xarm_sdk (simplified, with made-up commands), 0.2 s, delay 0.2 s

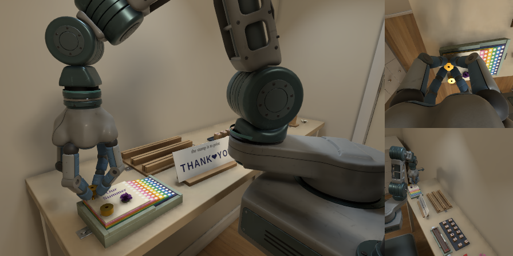R 358 383 870, -1 1 -100, -72 -69 0, 16, tips 0 -17 157, 17 0 157, 0 18 157, -18 0 157. Base. Camera -45 471 1106, 74 -61 -29, -63 -77 4
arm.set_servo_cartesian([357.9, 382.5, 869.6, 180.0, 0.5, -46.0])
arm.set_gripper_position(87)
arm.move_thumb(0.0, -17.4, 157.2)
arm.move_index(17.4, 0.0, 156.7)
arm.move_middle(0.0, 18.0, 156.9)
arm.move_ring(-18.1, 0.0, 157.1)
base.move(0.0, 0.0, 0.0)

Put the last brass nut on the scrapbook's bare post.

arm.set_servo_cartesian([357.7, 382.4, 862.6, 180.0, 0.6, -46.0])
arm.set_gripper_position(10)
arm.move_thumb(0.0, -7.3, 152.6)
arm.move_index(2.0, 0.0, 148.6)
arm.move_middle(0.0, 0.2, 147.5)
arm.move_ring(-1.3, 0.0, 148.3)
